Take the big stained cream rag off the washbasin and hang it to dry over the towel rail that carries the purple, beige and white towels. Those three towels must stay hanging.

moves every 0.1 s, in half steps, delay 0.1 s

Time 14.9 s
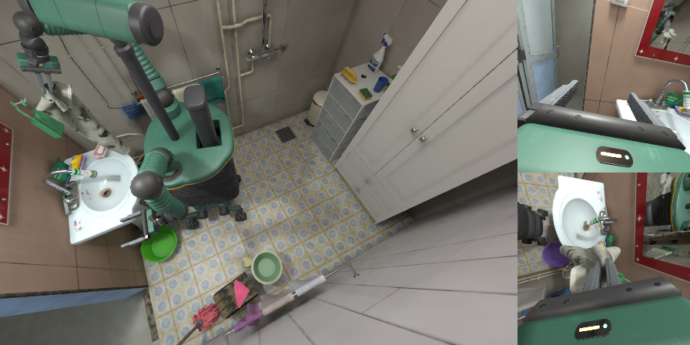C562 R275660436456587479428452451012e343638507 L345739304407510465466504594110e408655326

hold
hold
hold
hold
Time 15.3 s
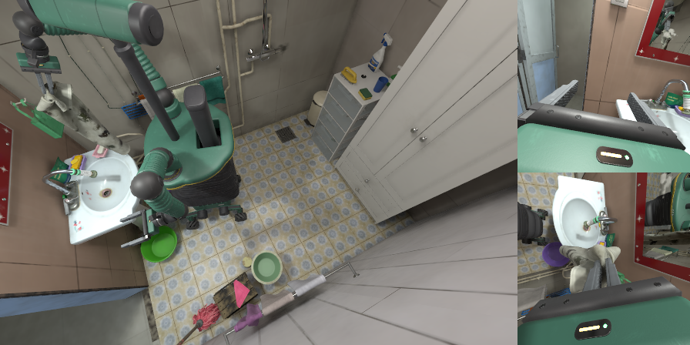C562 R275660436456587479428452451012e343638507 L345739304407510465466504594110e408655326

hold
hold
hold
hold
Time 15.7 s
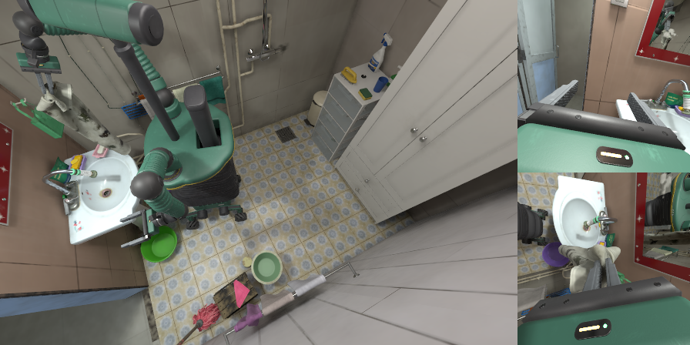C562 R275660436456587479428452451012e343638507 L345739304407510465466504594110e408655326

hold
hold
hold
hold
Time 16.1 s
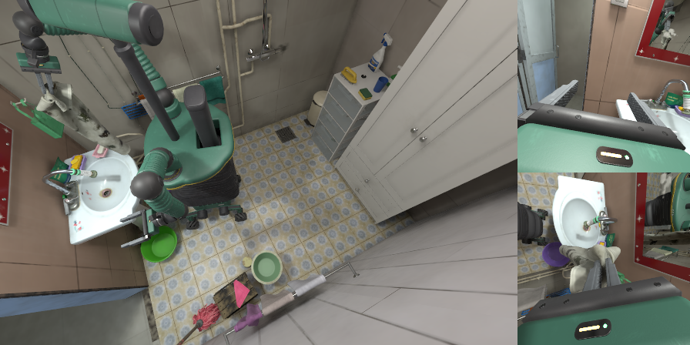C562 R275660436456587479428452451012e343638507 L345739304407510465466504594110e408655326

hold
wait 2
B496502505
B489505514
B480509524
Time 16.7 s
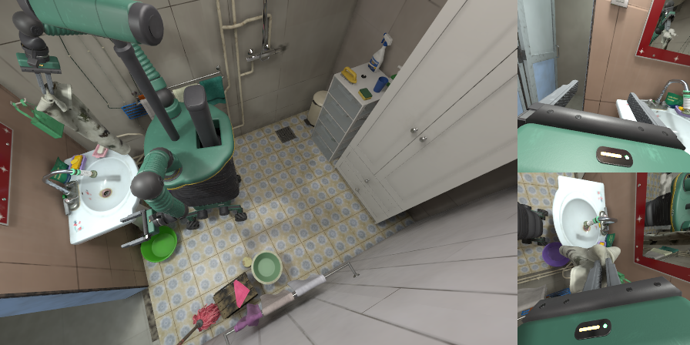C562 R275660435457588479428452450012e344638505 L347739303407510464465505593110e412655325

B471512534
B463515544
B457517553
B451520560
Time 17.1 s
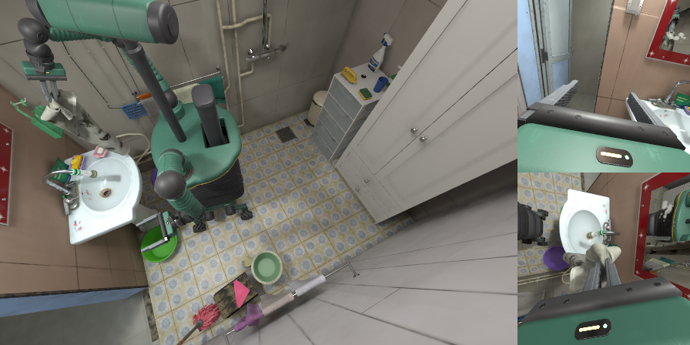C562 R291660419459587474434452442012e351638495 L378739296412510454454505589110e443655326

B445521566
B441522571
B438523574
R504494509 B437524575
